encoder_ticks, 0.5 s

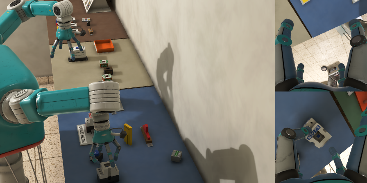R joints 106 78 -125 138 -98 72 87, 289 -365 100, -6 -31 -95, -98 20 0, 55, tips 0 -34 123, 95 0 110, 0 34 123, -95 0 110. L joints 90 64 -60 112 -72 101 -20, 397 217 293, 0 0 -100, 0 -100 0, 126, tips 0 73 123, 73 0 123, 0 -73 123, -73 0 123. Torso joints 491. Base. Camera -299 -1539 1162, 46 73 -50, 85 -53 0
3249,2932,630,3621,931,2866,3043,55,0,-34,123,95,0,110,0,34,123,-95,0,110,3072,2773,1368,3321,1228,3202,1826,126,0,73,123,73,0,123,0,-73,123,-73,0,123,491,0,0,2048

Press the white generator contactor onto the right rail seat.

3188,2898,624,3597,876,2838,3072,26,0,-16,118,94,0,110,0,10,115,-94,0,110,3074,2773,1369,3321,1230,3204,1826,126,0,73,123,73,0,123,0,-73,123,-73,0,123,489,0,0,2048
